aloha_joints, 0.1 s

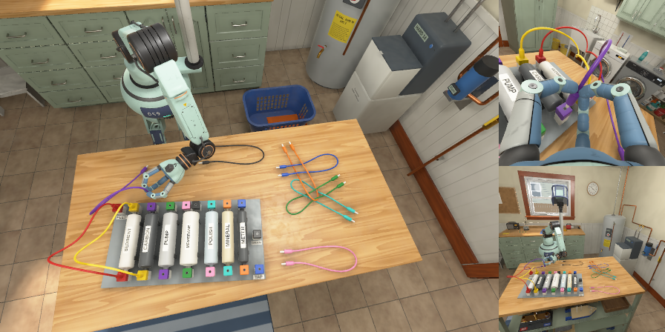R joints -25 49 105 -96 84 -102, 556 -5 157, 53 -84 -11, -84 -51 -16, 3, tips 0 -15 134, 1 3 132, -8 8 131. Torso joints 304. Base. Camera 884 261 937, -42 12 -90, 18 98 4
[-0.431, 0.847, 1.838, -1.675, 1.461, -1.775, 0.02, 0.000, -0.015, 0.134, 0.001, 0.003, 0.132, -0.008, 0.008, 0.131, 0.304, 0.000, 0.000, 0.000]

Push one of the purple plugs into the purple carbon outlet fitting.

[-0.396, 0.906, 1.789, -1.700, 1.451, -1.842, 0.00, 0.000, -0.003, 0.126, -0.010, -0.005, 0.122, 0.001, -0.001, 0.123, 0.304, 0.000, 0.000, 0.000]
